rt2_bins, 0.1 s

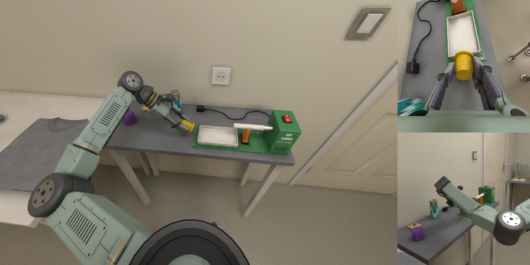R 720 -15 77, -10 -68 -73, -92 35 -19, 36. Base. Head -8 46. Camera 236 -11 523, 69 -10 -72, -14 -99 0

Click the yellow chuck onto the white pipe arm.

0 124 109 130 111 139 130 255 128 128 128 128 128
